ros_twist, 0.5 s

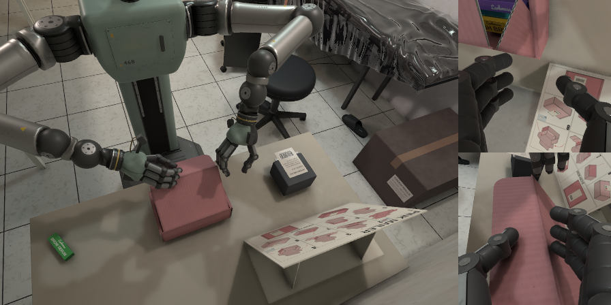R 523 -31 179, 27 86 -42, 92 -11 38, 36, tips 0 -28 145, 23 26 147, 0 26 147, -23 26 147. L 577 149 177, 44 -34 -83, 16 94 -30, 49, tips 0 34 145, 23 -33 147, 0 -33 147, -23 -33 146. Base. Camera 970 -94 898, -51 28 -81, 39 92 7

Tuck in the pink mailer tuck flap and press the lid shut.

right_twist: {linear: {x: -0.003, y: 0.004, z: 0.002}, angular: {x: 0.00, y: 0.00, z: 0.00}}
right_gripper: {position: 0.036}
right_thumb: {thumb_x: 0.000, thumb_y: 0.000, thumb_z: 0.000}
right_index: {index_x: 0.000, index_y: 0.000, index_z: 0.000}
right_middle: {middle_x: 0.000, middle_y: 0.000, middle_z: 0.000}
right_ring: {ring_x: 0.000, ring_y: 0.000, ring_z: 0.000}
left_twist: {linear: {x: 0.054, y: -0.035, z: -0.007}, angular: {x: 0.10, y: 0.13, z: -0.04}}
left_gripper: {position: 0.054}
left_thumb: {thumb_x: 0.000, thumb_y: 0.007, thumb_z: 0.000}
left_index: {index_x: 0.000, index_y: -0.006, index_z: 0.000}
left_middle: {middle_x: 0.000, middle_y: -0.007, middle_z: 0.000}
left_ring: {ring_x: 0.000, ring_y: -0.007, ring_z: 0.000}
cmd_vel: {linear: {x: 0.000, y: 0.000}, angular: {z: -0.002}}
